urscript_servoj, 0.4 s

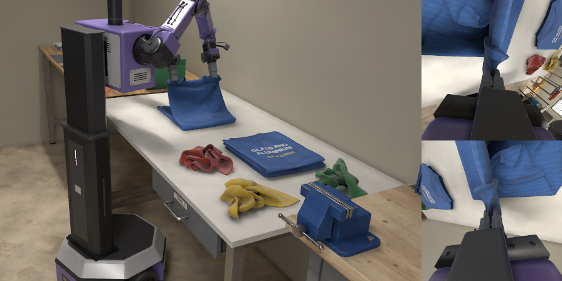R joints 135 -4 26 84 -8 -88 -96, 512 -142 990, -13 -38 -92, 29 87 -40, 8. L joints 87 28 93 122 -62 -76 96, 315 -75 990, -15 -46 -88, -27 -83 48, 7. Torso joints 754. Base. Camera -1136 -1652 1546, 69 63 -37, 69 -72 5
servoj([2.3555, -0.0766, 0.4532, 1.4673, -0.1402, -1.5349, -1.6765]) # right
rq_move(235) # right
servoj([1.5258, 0.4892, 1.6190, 2.1305, -1.0869, -1.3299, 1.6743]) # left
rq_move(235) # left
set_torso([0.754])
set_base([0.000, 0.000, 0.0000])

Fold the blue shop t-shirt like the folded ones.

servoj([2.1642, -0.2189, 0.4501, 1.2500, -0.1135, -1.5718, -1.6226]) # right
rq_move(244) # right
servoj([1.3589, 0.7028, 1.5992, 2.1833, -1.1746, -1.2325, 1.4386]) # left
set_base([0.000, 0.000, 0.0005])
